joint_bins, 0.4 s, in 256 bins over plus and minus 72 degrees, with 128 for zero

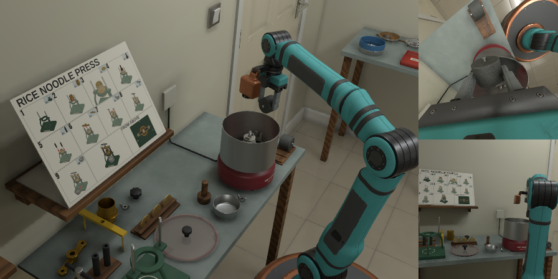R joints 34 -16 102 1 95 -101, 411 -231 279, -1 3 -100, -92 38 2, 57. Camera -34 1256 1189, 33 -75 -58, -89 -44 6

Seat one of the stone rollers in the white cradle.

120 126 135 126 121 115 109
